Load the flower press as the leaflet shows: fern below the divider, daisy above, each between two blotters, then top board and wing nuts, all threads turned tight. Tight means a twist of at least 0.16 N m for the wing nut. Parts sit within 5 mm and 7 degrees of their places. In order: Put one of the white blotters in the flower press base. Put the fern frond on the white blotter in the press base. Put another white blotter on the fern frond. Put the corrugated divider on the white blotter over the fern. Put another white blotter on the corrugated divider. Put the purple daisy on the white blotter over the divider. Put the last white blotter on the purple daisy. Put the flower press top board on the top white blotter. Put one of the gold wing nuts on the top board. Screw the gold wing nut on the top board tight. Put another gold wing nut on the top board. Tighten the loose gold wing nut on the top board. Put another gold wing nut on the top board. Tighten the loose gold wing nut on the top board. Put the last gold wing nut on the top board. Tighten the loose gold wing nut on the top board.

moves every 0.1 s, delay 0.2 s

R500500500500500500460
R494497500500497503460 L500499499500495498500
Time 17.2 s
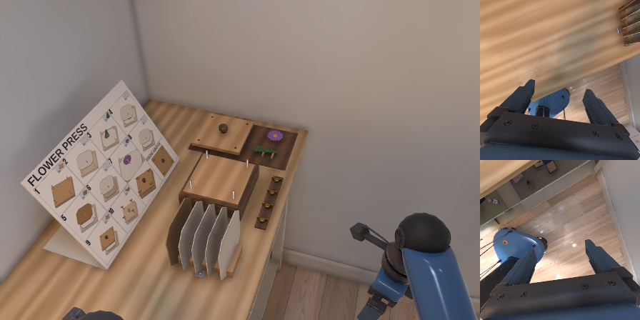C544 R566700360493599511558496581094e578655275 L460685317499599517579490561094e477654234

R486492499501494508460 L499497499501488496500
R474486499502489516500 L498495499502477492500
R461479498503483523500 L496493498503464488500
R453474498506480527460 L495491497502457485500
R451472497508480530460 L495490497502454483500
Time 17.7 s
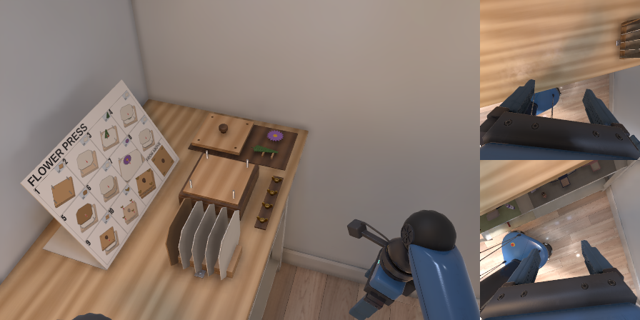C544 R560697360479597511550501586080e578655275 L460684316503598518565484575094e477654233

R452471497508482530469 L495490497501452482500
R454471497509484529500 L495490497500452481500
R462475498509487525500 L495490497499452480500
R473482498507492518500 L495490498498453479500
R485490499504496511500 L495490498498454478500
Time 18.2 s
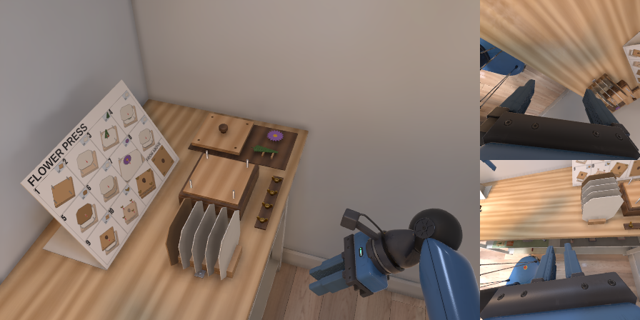C544 R532680358427568506512504599020e578655276 L457678315515594530468476592094e476655230

L495490497497454477500
R499499500 L495490497496455476500
L495489498496456475500
L494489498496456474500
L494490498495457472500
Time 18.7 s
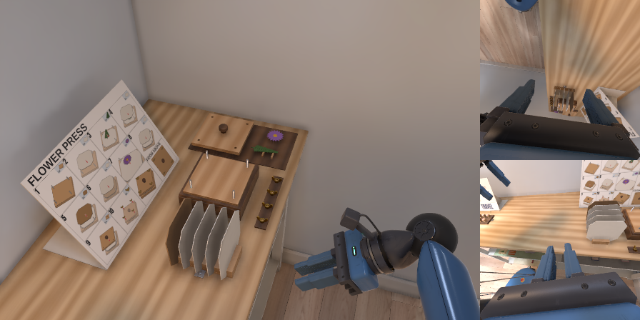C544 R527677358418558505506500600020e578655276 L454673314523589541408505540094e476655226

L494490497494458471500
L494489497494458470500
L494489498494459469500
L495489498493461468500
L494489498493462467500
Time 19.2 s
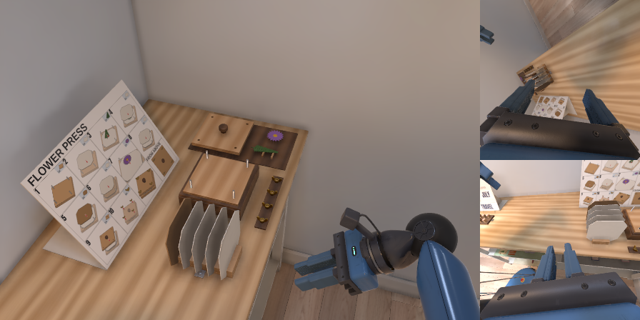C544 R527677358418557505506500600020e578655276 L451667312529579554425554461094e477656222

L494489497493462466500
L494489497493463465500
L494489497493465463500
L494489498493466462500
L493489498493467462500
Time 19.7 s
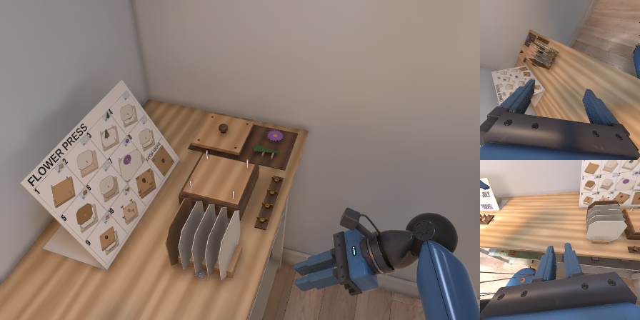C544 R527677358418557505506500600020e578655276 L448661311532566568521565427094e479656219

L493489498493469462500
L494489497493472463500
L495491498495477470500
L497494499497484479500
L498497499498492488500
